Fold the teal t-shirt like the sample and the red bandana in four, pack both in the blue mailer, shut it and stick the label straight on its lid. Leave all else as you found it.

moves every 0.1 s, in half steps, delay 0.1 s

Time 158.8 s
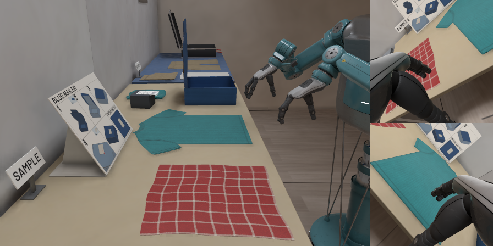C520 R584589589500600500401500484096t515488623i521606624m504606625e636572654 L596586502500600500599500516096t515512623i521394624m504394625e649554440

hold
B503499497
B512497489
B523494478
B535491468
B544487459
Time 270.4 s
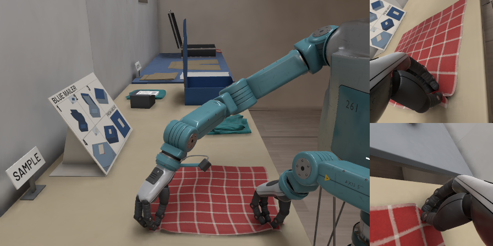C520 R483621410499600499427499432000t518543623i524556625m505558625e543563486 L554621411500600500561500421006t516462622i521443623m504439624e601562328

L497506503t502483493i499510497m500505499
L497508503i499510496m500505499
Lt502481491i499512495m500505498
L499508499t503480491i500513495m500505498
Lm500505498
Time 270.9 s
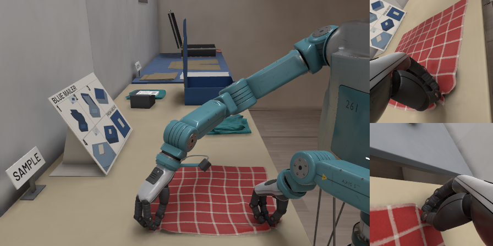C520 R483621410499600499427499432000t518543623i524556625m505558625e543563486 L553621412500600501561501421000t516458621i520445623m504443623e600562328

Lt503480491i500514495m500505498
Lt502479490i499514494m500505498
L501508499m500505498
Li498514494
Lm501505499
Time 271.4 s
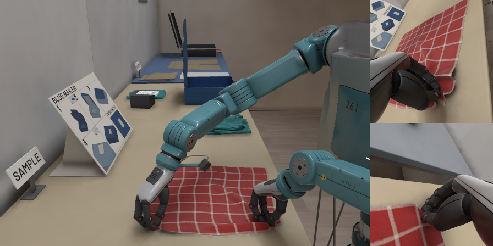C520 R483621410499600499427499432000t518543623i524556625m505558625e543563486 L553621412499600501561501421000t516457622i522445624m504446622e600562328

Li498515494
Lt502479490
L501508499t502478490m500505498
Li498515493
Li498516493
Lt503477489m500506497
hold
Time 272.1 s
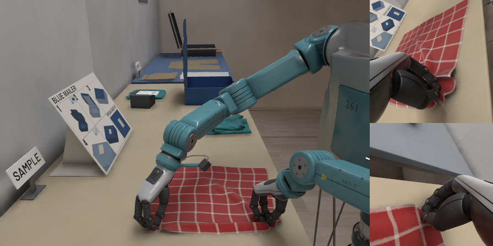C520 R483621410499600499427499432000t518543623i524556625m505558625e543563486 L553621412500600501561501421000t516455622i524449623m504446623e600562328

Li496510495
Lt503481491
hold
Lt505482491i499512494
Lm501508498
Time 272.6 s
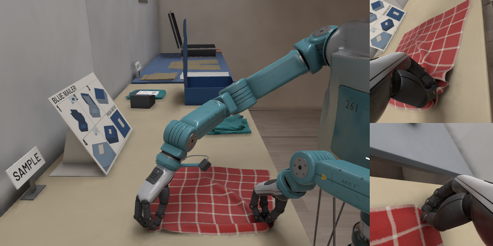C520 R483621410499600499427499432000t518543623i524556625m505558625e543563486 L553621412500600501561501421000t513452621i520450623m503445623e600562329

R500502500 L500506497t505482491i499513494
R500498500 L501500499i497511494
R500492500 L500496497499498499500t504481491i496510495
R499484501501500499500 L500488497m502509496
R499476501t500524488i496481491 L500478500499500499500t504483491i496510495
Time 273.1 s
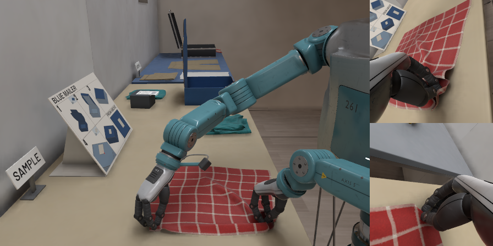C520 R483620410500600500427499432000t519543623i524557625m505557625e543563486 L553621412500600500562500421000t514449620i523452623m503445625e600562328

R500472503499500499500 L501472501497500500500i498512494m502510495
R500472506496500499500i494481492 L502470504494500500500
R499472510492500500500t498525488i490484493m500489495 L502470507492500500500
R499472513490500502500 L503472511490500499500i500513494
R501476514492500500500i496481492 L505474513490500499500
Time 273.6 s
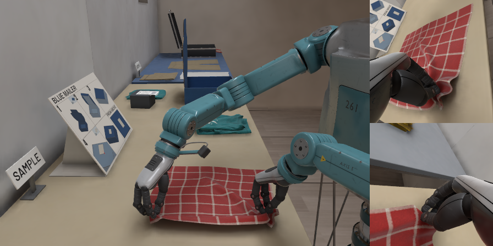C520 R483613412500600496427497432000t517542623i522556625m505556625e542561489 L554613412500600495562496422000t512449620i519451623m503444626e598558329

R499478513493500499500i499480491 L505480513492500500500
R499484510493500499500t502526487 L503486508494500500500
R499492507m500491496 L503490506494500500500
R500496503497500500500 L502494504
hold
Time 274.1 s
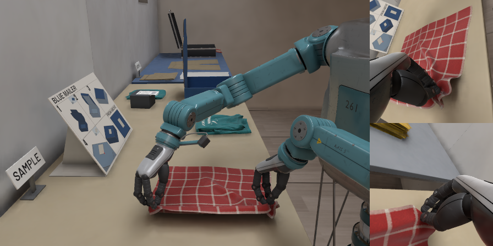C520 R483609414500600490427493432000t518541623i525555625m504556625e542561495 L555609414500599489562491422000t512449620i519452623m503444626e593556332

hold
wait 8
R500498503497500500500 L501498501499500499500
R499492504496502499500 L502492504494500500500
R499486507493502499500 L500486506492500500500
R502482507489502501500 L500484508489500501500
